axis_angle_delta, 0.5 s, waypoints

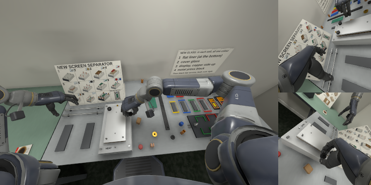R 346 19 132, 0 0 -100, 4 100 0, 17, tips 16 30 124, 24 61 125, 6 62 125, -11 43 56, -22 42 51. L 393 360 173, 0 0 -100, -65 76 0, 86, tips 15 4 125, 23 -97 126, 7 -97 125, -10 -40 66, -22 -39 60. Base. Head -6 52. Camera 108 -7 624, 62 -6 -78, -10 -99 0

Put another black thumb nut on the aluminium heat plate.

right position: -9.9 4.1 1.0; rotation: 0.02 0.00 1.00 19.0; gripper: 0.2; thumb: 0.1 1.2 -0.3; index: -0.1 -0.7 -0.2; middle: 0.0 -0.6 -0.2; ring: 0.0 0.0 0.0; little: 0.0 0.0 0.0
left position: 0.0 0.0 0.0; rotation: 0.43 0.23 0.87 0.7; gripper: 8.6; thumb: 0.0 0.0 0.0; index: 0.0 0.0 0.0; middle: 0.0 0.1 0.0; ring: 0.0 0.0 0.0; little: 0.0 0.0 0.0
base: 0.1 0.0 0.0
